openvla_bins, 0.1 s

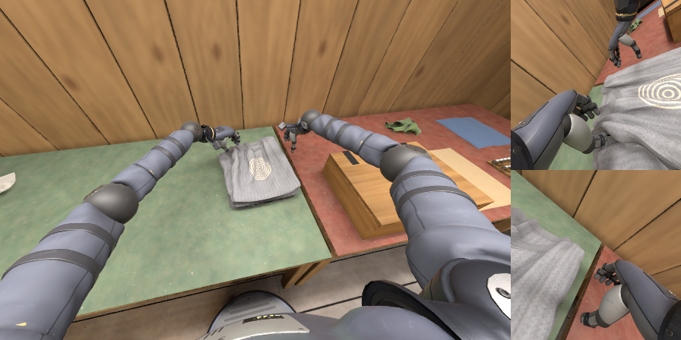R 167 -125 827, 0 67 74, -20 -73 66, 70, tips 15 4 125, 21 89 126, 4 89 125, -12 89 122, -28 91 108. L -102 -107 770, 20 47 86, -63 73 -26, 36, tips 15 -22 124, 21 -72 125, 4 -73 125, -13 -73 121, -27 -75 109. Base. Head -12 48. Camera 1407, 0 -67 -74

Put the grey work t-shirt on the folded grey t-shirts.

128 128 128 128 128 128 184 128 128 128 128 128 128 128 128 128 128 128 128 128 128 128 128 132 133 128 129 129 95 128 128 128 128 128 128 128 128 128 128 128 128 128 128 128 128 128 128 128 128
